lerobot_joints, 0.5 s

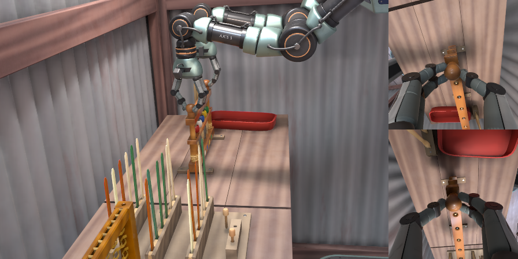R joints 40 -11 64 -9 -104 -171, 611 -145 217, 0 0 -100, -100 7 0, 20, tips 0 -20 145, 12 16 146, -12 17 146. L joints 41 -12 62 -9 -104 171, 613 137 218, 0 -1 -100, 97 -25 0, 20, tips 0 19 145, 12 -19 146, -12 -16 146. Torso joints 857. Base. Camera 349 1373 613, 19 -92 -35, -98 -18 -7
{"right_j1.pos": 40.2, "right_j2.pos": -11.1, "right_j3.pos": 63.5, "right_j4.pos": -9.1, "right_j5.pos": -103.9, "right_j6.pos": -171.2, "right_grip.pos": 16, "right_thumb_x.pos": 0.0, "right_thumb_y.pos": -20.5, "right_thumb_z.pos": 144.6, "right_index_x.pos": 11.5, "right_index_y.pos": 16.4, "right_index_z.pos": 146.1, "right_middle_x.pos": -11.5, "right_middle_y.pos": 17.4, "right_middle_z.pos": 146.2, "left_j1.pos": 41.0, "left_j2.pos": -11.6, "left_j3.pos": 62.2, "left_j4.pos": -8.7, "left_j5.pos": -103.5, "left_j6.pos": 171.4, "left_grip.pos": 16, "left_thumb_x.pos": 0.0, "left_thumb_y.pos": 19.0, "left_thumb_z.pos": 144.6, "left_index_x.pos": 11.5, "left_index_y.pos": -19.0, "left_index_z.pos": 146.1, "left_middle_x.pos": -11.5, "left_middle_y.pos": -16.4, "left_middle_z.pos": 145.8, "t1.pos": 857.4, "forward.pos": 0.0, "left.pos": 0.0, "turn_left.pos": 0.0}

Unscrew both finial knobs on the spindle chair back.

{"right_j1.pos": 40.3, "right_j2.pos": -11.2, "right_j3.pos": 63.5, "right_j4.pos": -9.0, "right_j5.pos": -103.8, "right_j6.pos": -170.1, "right_grip.pos": 19, "right_thumb_x.pos": 0.0, "right_thumb_y.pos": -23.0, "right_thumb_z.pos": 144.7, "right_index_x.pos": 11.5, "right_index_y.pos": 18.6, "right_index_z.pos": 146.4, "right_middle_x.pos": -11.5, "right_middle_y.pos": 19.6, "right_middle_z.pos": 146.4, "left_j1.pos": 41.1, "left_j2.pos": -11.5, "left_j3.pos": 62.0, "left_j4.pos": -8.6, "left_j5.pos": -103.5, "left_j6.pos": 170.2, "left_grip.pos": 18, "left_thumb_x.pos": 0.0, "left_thumb_y.pos": 21.1, "left_thumb_z.pos": 144.9, "left_index_x.pos": 11.5, "left_index_y.pos": -21.0, "left_index_z.pos": 146.4, "left_middle_x.pos": -11.5, "left_middle_y.pos": -18.3, "left_middle_z.pos": 146.0, "t1.pos": 857.5, "forward.pos": 0.0, "left.pos": 0.0, "turn_left.pos": 0.0}
